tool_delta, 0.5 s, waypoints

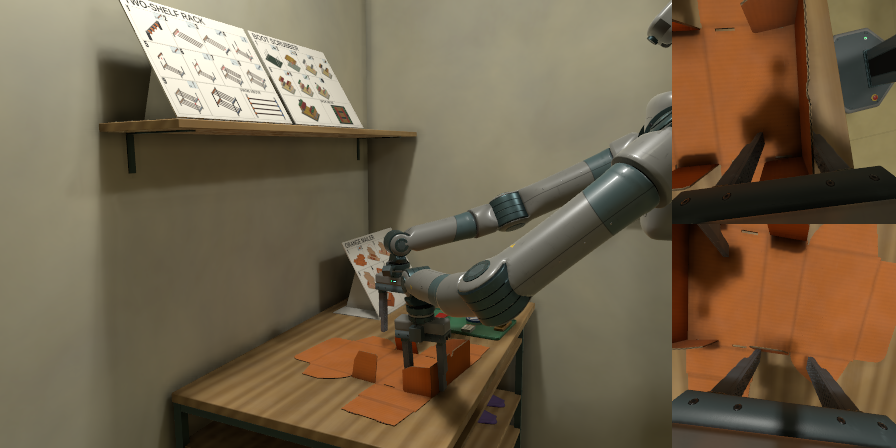R 172 525 1543, 0 100 0, -81 0 59, 84. L 213 575 1288, 8 100 3, 85 -6 -53, 73. Base. Camera 1412, 0 13 99, 100 2 0

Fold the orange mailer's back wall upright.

R532502542500500500500 L500502511495500499497 B500500500
